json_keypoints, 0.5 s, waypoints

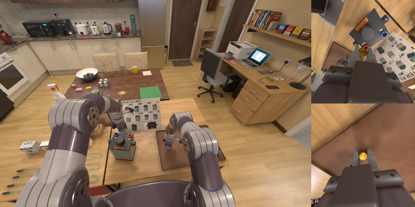R 459 -179 778, 0 0 -100, 94 -34 0, 26. L 454 133 1059, -1 0 -100, 91 42 -1, 26. Base. Camera 25 -12 1689, 71 -10 -69, -14 -99 0
{"right": {"points": [458.4, -178.4, 897.9, 437.1, -171.1, 777.8, 480.3, -186.7, 778.0]}, "left": {"points": [455.5, 132.6, 1178.5, 474.7, 142.3, 1058.3, 433.0, 122.9, 1058.8]}, "base": [0.0, 0.0, 0.000]}

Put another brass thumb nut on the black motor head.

{"right": {"points": [455.2, -134.3, 959.2, 445.8, -134.8, 839.2, 466.0, -134.3, 839.3]}, "left": {"points": [467.0, 181.0, 1151.0, 471.8, 189.1, 1031.0, 458.9, 173.4, 1031.1]}, "base": [0.0, 0.5, 0.000]}
